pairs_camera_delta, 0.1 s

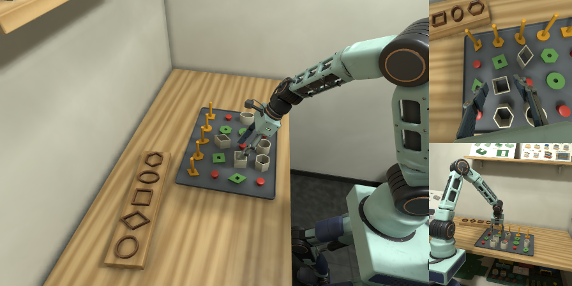R 105 15 957, -46 61 64, 4 -71 71, 68. Base. Camera 1606, 1 -70 -71

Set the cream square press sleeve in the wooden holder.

position x=+0 y=+4 z=+1 | base forward=+0 left=+0 turn_left=+0.0
